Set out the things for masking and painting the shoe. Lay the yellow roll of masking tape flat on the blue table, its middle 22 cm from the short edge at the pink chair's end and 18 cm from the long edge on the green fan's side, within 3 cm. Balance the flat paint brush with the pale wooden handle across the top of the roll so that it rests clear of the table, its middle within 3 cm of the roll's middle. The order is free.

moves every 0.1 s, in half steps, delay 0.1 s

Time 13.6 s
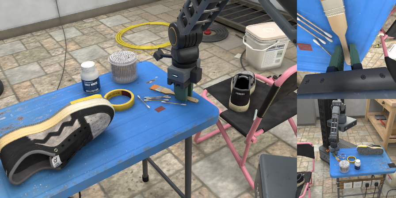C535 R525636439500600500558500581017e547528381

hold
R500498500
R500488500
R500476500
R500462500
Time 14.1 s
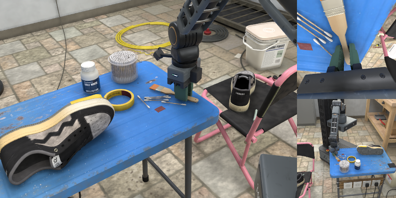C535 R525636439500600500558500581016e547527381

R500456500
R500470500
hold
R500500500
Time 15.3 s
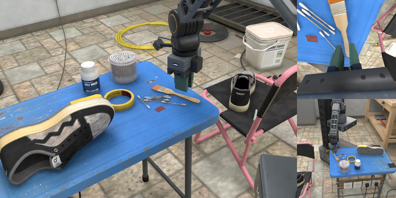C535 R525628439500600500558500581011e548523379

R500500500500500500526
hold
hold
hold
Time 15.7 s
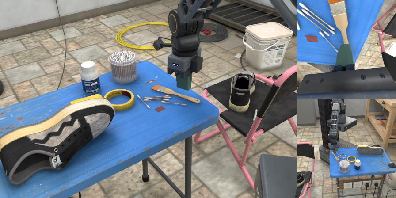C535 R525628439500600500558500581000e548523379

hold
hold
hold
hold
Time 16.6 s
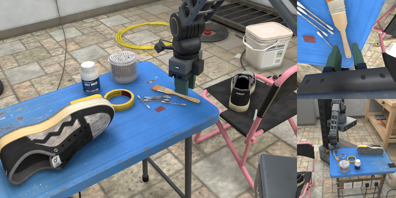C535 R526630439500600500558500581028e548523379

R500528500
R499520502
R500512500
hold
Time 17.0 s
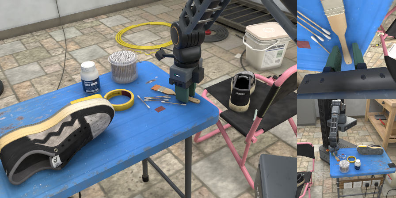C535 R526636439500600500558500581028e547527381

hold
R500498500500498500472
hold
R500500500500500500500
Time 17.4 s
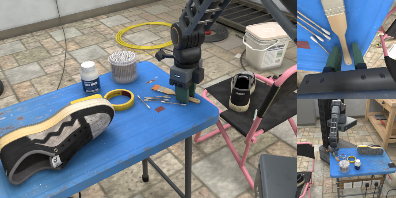C535 R526636439500600500557500582028e547527381

hold
hold
hold
hold
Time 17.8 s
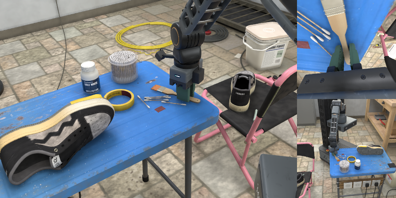C535 R526636439500600500558500582016e547527381

R500490500
R500478500
R500464500
R498456499
R498466499
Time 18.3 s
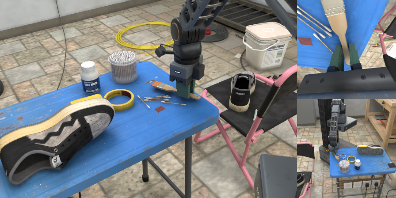C535 R526633439500600500558500582016e548525380

R500486500
hold
hold
R479494497500492500500
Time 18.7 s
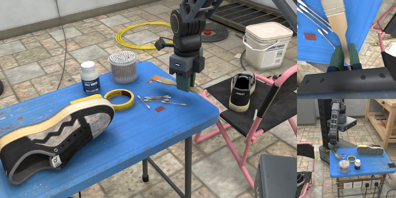C535 R526627439500600500558500582016e548522379

R455488497500484500500
R430488496500476500500
R417494495500470500500
R407496491500466500500
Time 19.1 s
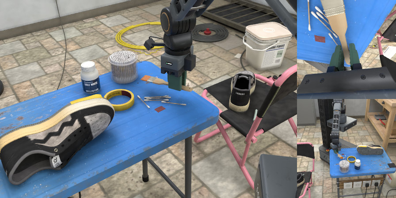C535 R517626438500600500549500587016e544523377

R406500493500464500500
R408504494500466500500
R415510493500470500500
R433516495502476501500
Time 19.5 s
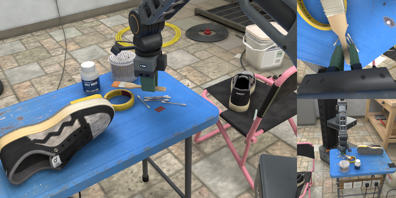C535 R498626436501600500525500597016e535529376

R452524495501484503500
R473524498499492502500
R488520500500498500513
R497512501
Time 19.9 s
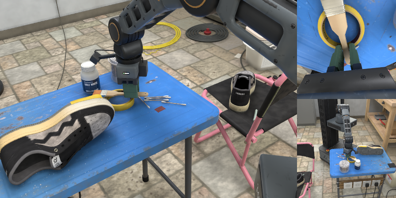C535 R487630435500600500512500599016e529537376

hold
hold
hold
hold
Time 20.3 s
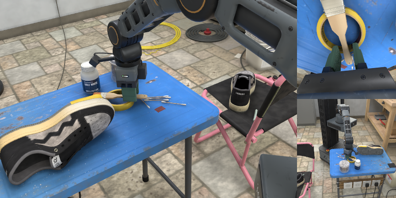C535 R486632435500600500512500599029e529539376

R500482500
R500460500
R501438498
R505426496
R514418492
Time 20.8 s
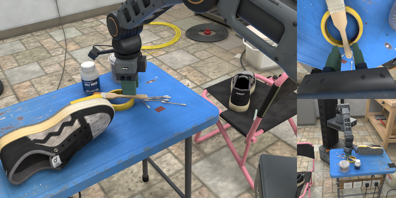C535 R487624435500600500512500599029e530533374

R523418486
R531430479
R537446478
R536462479
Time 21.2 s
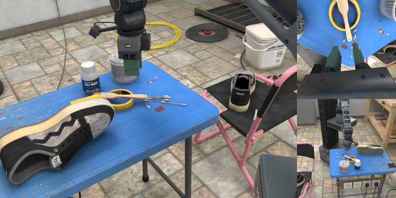C535 R491608432500600501512499599029e534520370

R531474484
R518486490
hold
hold
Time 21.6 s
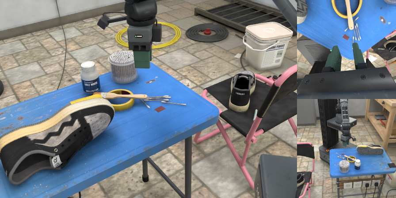C535 R497601429500600501513500599029e538512366

hold
hold
hold
hold
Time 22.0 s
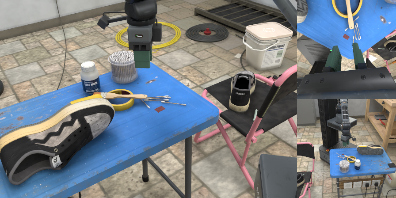C535 R497601429500600500512500599029e538512366

hold
hold
hold
hold
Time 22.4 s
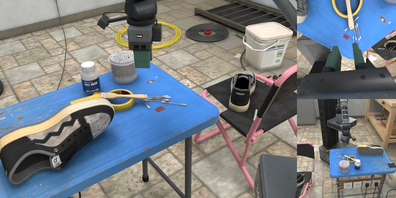C535 R497601429500600500512500599029e538512366

done
